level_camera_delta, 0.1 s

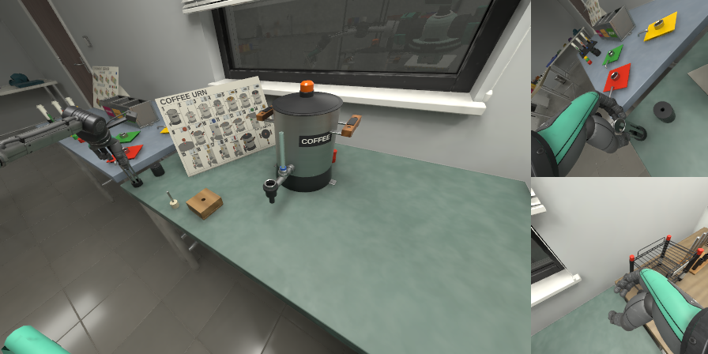R 523 46 257, -15 77 62, 99 11 11, 35, tips 15 22 125, 24 71 126, 7 72 125, -10 40 66, -21 39 60. L -535 340 553, -3 100 2, 67 4 -74, 27, tips 15 -24 124, 24 -64 126, 6 -68 125, -10 -40 67, -22 -38 60. Base. Head 20 24. Camera 1181, -6 63 77, 100 9 0

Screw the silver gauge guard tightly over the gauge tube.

R500500500t500500500i500500500m500500500r500501500l500500500 L500500500500500500484t501492499i500502500m500503500r500500498l500500499 B500500500
